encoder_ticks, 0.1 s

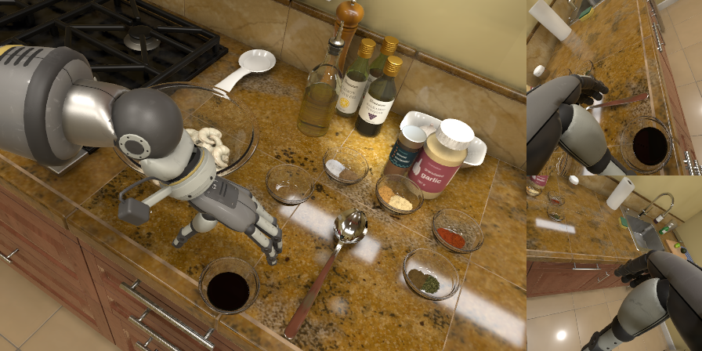R joints 161 14 -70 106 -68 108 -81, 361 58 1335, 0 0 -100, 100 0 0, 81, tips 13 -10 103, 18 89 104, 3 90 105, -11 90 102, -24 88 86. L joints 69 102 -46 121 101 -53 3, 500 381 1047, -3 -7 -100, -94 33 0, 81, tips 13 22 97, 18 -100 97, 3 -100 99, -11 -101 95, -23 -97 79. Torso joints 196. Camera 419 105 1522, 25 62 -74, 96 -24 13
3882,2202,1255,3257,1273,3273,1125,81,13,-10,103,18,89,104,3,90,105,-11,90,102,-24,88,86,2830,3210,1526,3426,3202,1446,2084,81,13,22,97,18,-100,97,3,-100,99,-11,-101,95,-23,-97,79,196

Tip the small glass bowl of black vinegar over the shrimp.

3881,2202,1255,3257,1273,3274,1125,81,13,-10,103,18,89,104,3,90,105,-11,90,102,-24,88,86,2798,3201,1477,3424,3169,1519,2070,81,13,22,97,17,-100,98,3,-100,99,-11,-101,95,-24,-98,78,197
